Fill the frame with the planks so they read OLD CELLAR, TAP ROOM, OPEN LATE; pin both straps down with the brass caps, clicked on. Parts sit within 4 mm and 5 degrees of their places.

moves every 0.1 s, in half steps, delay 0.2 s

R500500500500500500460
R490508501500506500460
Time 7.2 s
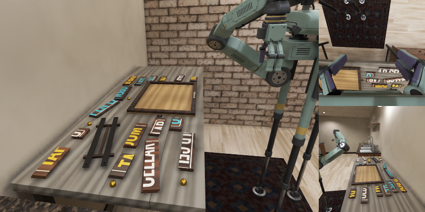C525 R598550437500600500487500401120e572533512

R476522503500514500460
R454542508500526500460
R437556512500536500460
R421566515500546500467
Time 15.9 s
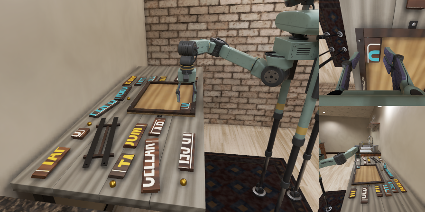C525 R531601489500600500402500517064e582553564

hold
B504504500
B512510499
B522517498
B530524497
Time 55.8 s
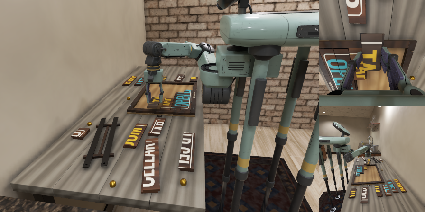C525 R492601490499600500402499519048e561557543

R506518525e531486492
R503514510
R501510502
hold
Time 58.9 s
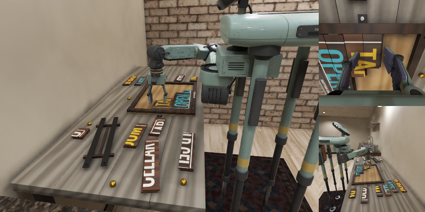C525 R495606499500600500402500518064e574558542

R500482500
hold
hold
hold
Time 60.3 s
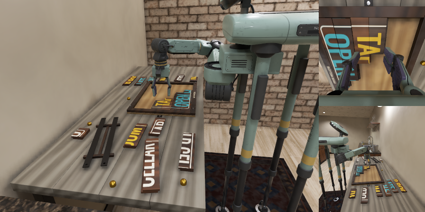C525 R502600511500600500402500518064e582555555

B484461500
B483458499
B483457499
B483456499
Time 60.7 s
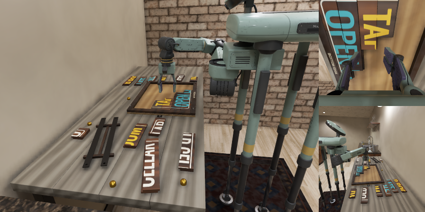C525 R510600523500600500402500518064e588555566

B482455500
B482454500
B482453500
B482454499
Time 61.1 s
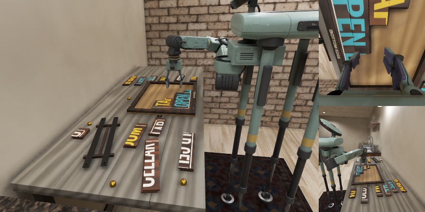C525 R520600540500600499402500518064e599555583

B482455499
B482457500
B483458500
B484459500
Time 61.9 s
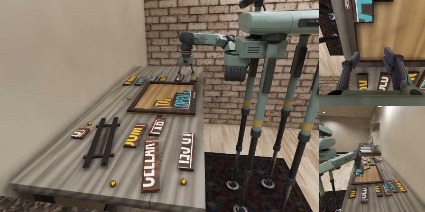C525 R541600573500600499402500519064e620555616

B490475500
B492479500
B493483500
B495487500
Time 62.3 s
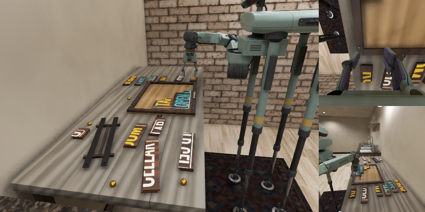C525 R548600585500600499402500519064e627555627

B497492500
hold
hold
hold
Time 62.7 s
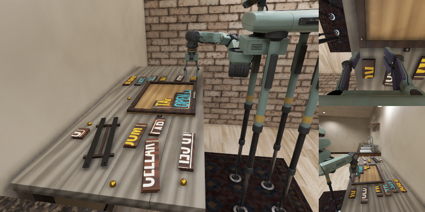C525 R551600590500600499402500519064e630555632

hold
hold
R484500509
R464500520
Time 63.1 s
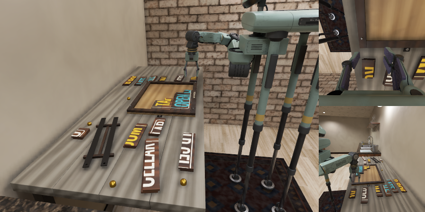C525 R551600590500600499402500519064e630555632

R439502532
R423502541
R407502551
R397502554
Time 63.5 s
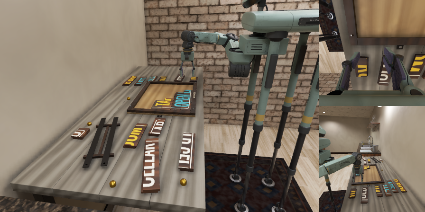C525 R540600596500600499402500519064e621555633

R396502554
R394502557503502501500
R394502557
R394502557
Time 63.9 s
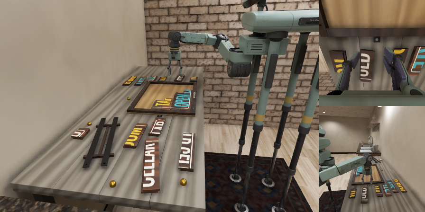C525 R519601607501600499402501519064e604555633

R393502559
R396502556
R405504551
R419510543
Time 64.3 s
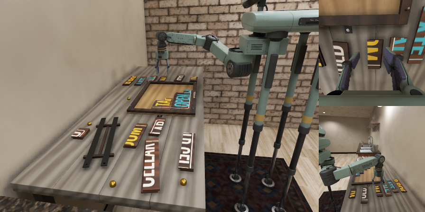C525 R500601617501600499402501520064e590556630

R439514534
R459516524
R478514511
R492512502
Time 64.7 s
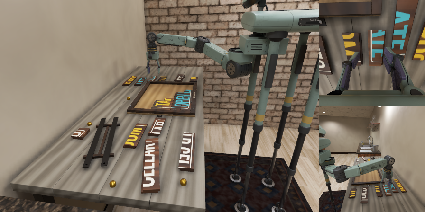C525 R484604626501600499402501519064e572559624

hold
R501504502
hold
hold
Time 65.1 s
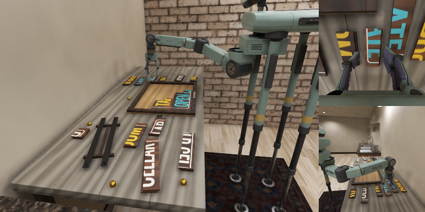C525 R483605626500600500402500519064e572560624

hold
R499518498
R499538498500502500500
R499540498
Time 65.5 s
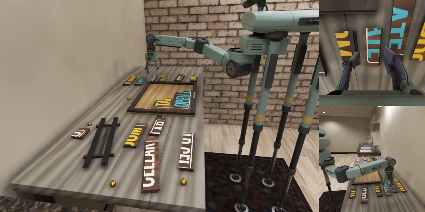C525 R483607626500600500402500519064e572560624

R500528500
R500512500
hold
hold
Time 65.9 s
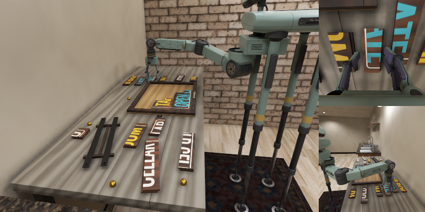C525 R483613626500600500402500520064e573563625

R500500500500500500474
hold
hold
hold
hold
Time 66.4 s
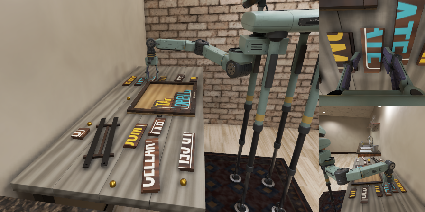C525 R483613626500600500402500520057e573563625

hold
hold
hold
hold
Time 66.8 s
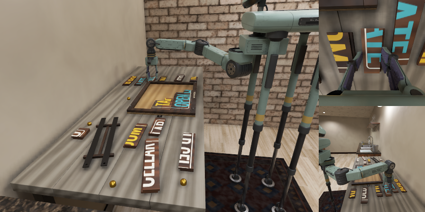C525 R483613626500600500402500520048e573563625

hold
R500478500
R503458497
R516444484
R532448469
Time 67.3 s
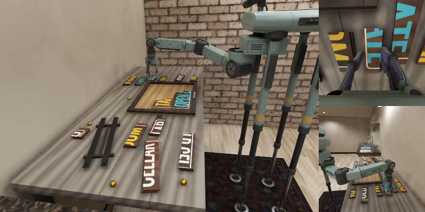C525 R483609626500600500402500520048e573561625

R553458449500498500500
R570472431
R583488419
R591496410
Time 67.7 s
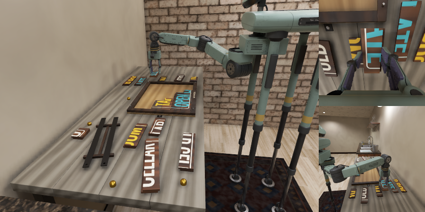C525 R493600616499600501402499520048e582556628

R596500406
R596500406
R596500406497498497500
R595500409
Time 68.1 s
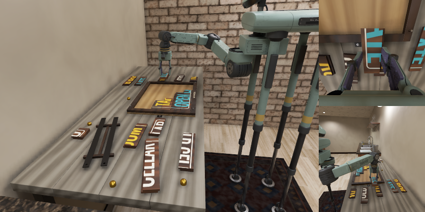C525 R510600600499600501402499519048e592554630

R595500409
R593500410
R585504416
R574510428
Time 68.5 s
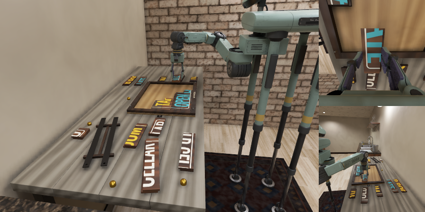C525 R532600579499600501402499519048e604551632

R554516445
R537520463
R517518482e504498499
R506514492
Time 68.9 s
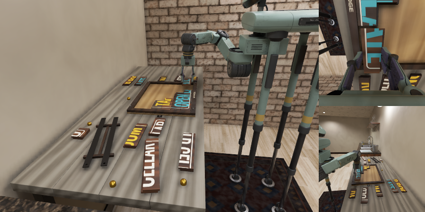C525 R544603567500600501402500519048e607550631

R501508497500498500500
R500506500
hold
hold
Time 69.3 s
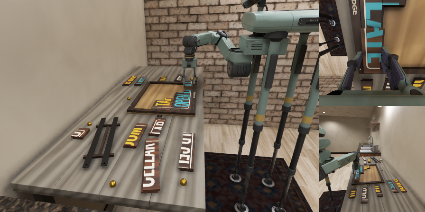C525 R545605566500600500402500518048e607549631

hold
R501500502504500499500
R501502504508500499500
R501504504508500499500
R501504502
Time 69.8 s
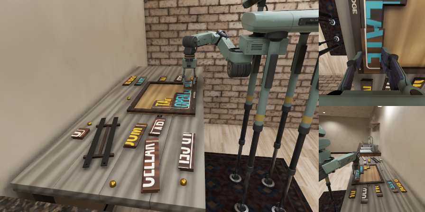C525 R545605567501600502402500518048e607549631

R500506500
R499510498
R499508496
R498504494
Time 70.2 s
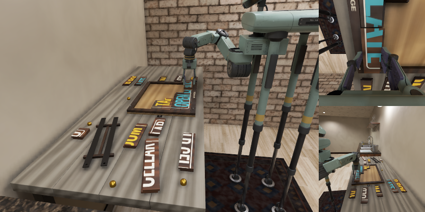C525 R545607567501600505402500518048e605548631

R499502496494500502500
R500506500490500501500
R501508504
R501508504
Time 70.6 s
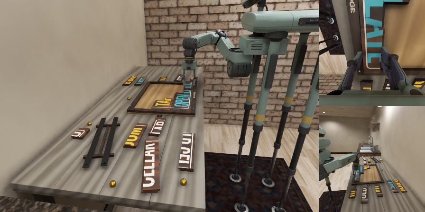C525 R544608566500600502402500518048e605548631

R501506502
R502504499
R502502499
hold
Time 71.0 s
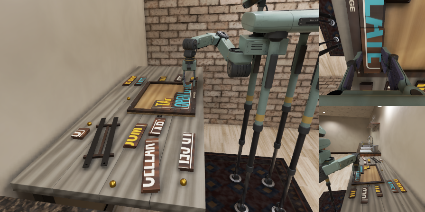C525 R545609567500600500402500518048e607551632

R503500501
hold
hold
hold
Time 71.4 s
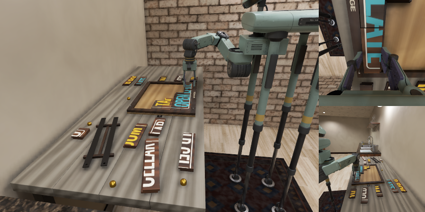C525 R545609567500600500402500518048e607551632

R500500500500500500516
hold
hold
hold
hold
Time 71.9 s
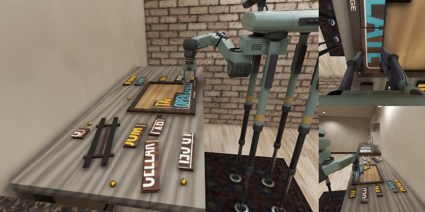C525 R545609567500600500402500518055e607551632

hold
R500498500
R500486500
R496474501
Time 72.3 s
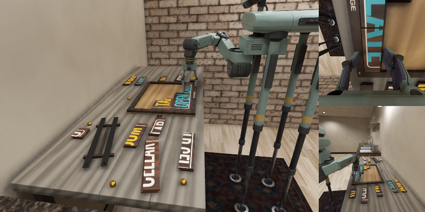C525 R545609567500600500402500518064e607551632

R482468510
R462468520
R438476537
R419486549
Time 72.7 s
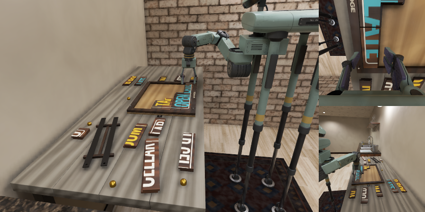C525 R541603569500600500402500518064e606550631

R403494558
R392498564
R388500565
R387502567
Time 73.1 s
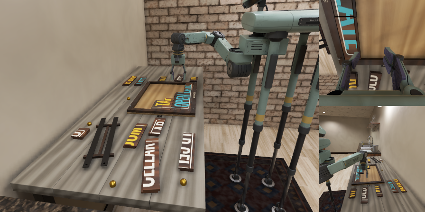C525 R525601578501600500402501518064e600550631

R389502567
R389500567
R387500567
R387502567
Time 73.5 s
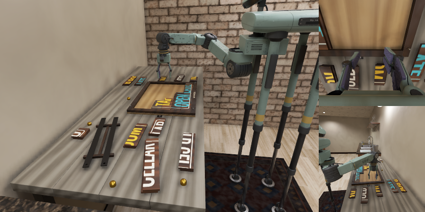C525 R500601594501600499402501518064e582553627

R387502567501498504500
R390502564
R399504559
R411508551
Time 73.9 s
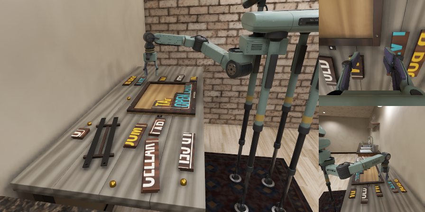C525 R480601606501600499401501517064e569555621

R437514539
R456516527
R477516514
R490512503503500501500
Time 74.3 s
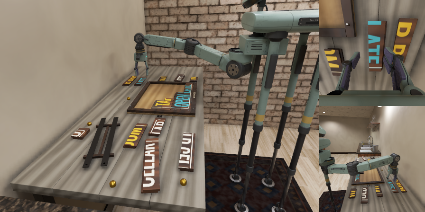C525 R463603616501600499401501517064e551559608

R498508501
hold
hold
hold
